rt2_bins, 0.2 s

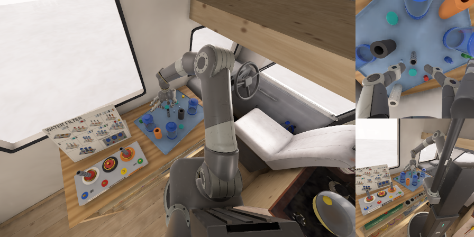R 615 211 157, -1 0 -100, -17 99 0, 47, tips 0 -36 176, 30 125 157, 0 34 178, -30 124 157. Base. Camera 11 153 898, 55 -2 -84, -5 -100 0

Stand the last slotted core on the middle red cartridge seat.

0 132 124 116 128 128 128 177 128 128 128 128 128 128 128 128 128 128 128 128 128 128 128
